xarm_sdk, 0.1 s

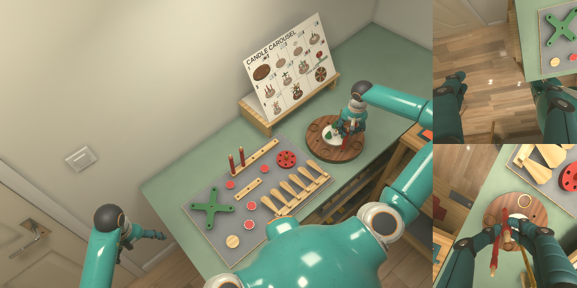R 420 -440 166, 1 1 -100, 63 77 2, 8, tips 0 -13 145, 12 12 146, -12 12 146. L 270 418 314, 1 1 -100, 0 -100 -1, 126, tips 0 75 145, 12 -74 147, -12 -74 147. Base. Camera -161 193 1286, 56 -11 -82, -38 -92 -14
right.set_servo_cartesian([420.3, -440.2, 166.0, 179.0, 0.0, 140.7])
right.set_gripper_position(52)
right.move_thumb(0.0, -12.9, 144.9)
right.move_index(11.5, 11.8, 146.3)
right.move_middle(-11.5, 12.0, 146.4)
left.set_servo_cartesian([270.2, 418.2, 313.9, -179.6, -0.4, 0.0])
left.set_gripper_position(850)
left.move_thumb(0.0, 75.1, 145.4)
left.move_index(11.5, -74.0, 146.6)
left.move_middle(-11.5, -74.0, 146.6)
base.move(0.0, 0.0, 0.0)

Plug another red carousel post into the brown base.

right.set_servo_cartesian([420.4, -440.4, 164.5, 178.4, -0.1, 140.7])
right.set_gripper_position(0)
right.move_thumb(0.0, -3.3, 140.8)
right.move_index(11.5, 6.5, 144.8)
right.move_middle(-11.5, 4.4, 143.8)
left.set_servo_cartesian([270.1, 418.2, 314.1, -179.6, -0.4, 0.0])
base.move(0.1, 0.1, 0.0)
